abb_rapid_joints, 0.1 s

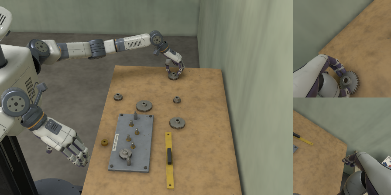R joints 104 69 -62 119 -94 100 -132, 456 -298 358, 0 0 -100, 100 0 0, 96, tips 15 -12 123, 21 106 124, 4 106 125, -13 107 122, -28 104 102. L joints 48 55 -21 48 65 -62 -23, 626 625 35, 0 0 -100, -100 -5 0, 35, tips 15 -21 124, 24 -72 126, 7 -72 125, -10 -40 66, -21 -39 59. Torso joints 689. Camera 840 -865 1105, -19 74 -64, 97 23 -1
T_ROB_R: MoveAbsJ [104.4,68.6,-61.9,119.1,-93.7,100.0,-131.8], vmax, fine, tool0;
T_ROB_R: g_MoveTo 96.0;
T_ROB_R: Set_thumb [15.0,-12.0,123.1];
T_ROB_R: Set_index [21.1,105.7,124.2];
T_ROB_R: Set_middle [4.0,106.3,125.3];
T_ROB_R: Set_ring [-12.5,106.7,121.6];
T_ROB_R: Set_little [-28.1,104.4,102.2];
T_ROB_L: MoveAbsJ [47.9,54.5,-21.2,48.4,65.1,-61.8,-22.8], vmax, fine, tool0;
T_ROB_L: g_MoveTo 35.4;
T_ROB_L: Set_thumb [14.8,-21.5,124.4];
T_ROB_L: Set_index [23.6,-72.0,125.5];
T_ROB_L: Set_middle [6.6,-71.7,125.1];
T_ROB_L: Set_ring [-9.7,-40.2,65.8];
T_ROB_L: Set_little [-21.4,-38.7,59.4];
Set_torso [689.3];

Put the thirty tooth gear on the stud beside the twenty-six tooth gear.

T_ROB_R: MoveAbsJ [104.4,68.6,-61.8,119.1,-93.7,100.0,-131.8], vmax, fine, tool0;
T_ROB_L: MoveAbsJ [47.2,54.2,-21.1,48.0,65.2,-61.0,-23.2], vmax, fine, tool0;
T_ROB_L: g_MoveTo 36.1;
T_ROB_L: Set_thumb [14.9,-21.3,124.4];
T_ROB_L: Set_index [23.4,-72.5,125.6];
T_ROB_L: Set_middle [6.5,-71.8,125.1];
T_ROB_L: Set_ring [-9.8,-40.1,65.9];
T_ROB_L: Set_little [-21.2,-38.7,59.4];
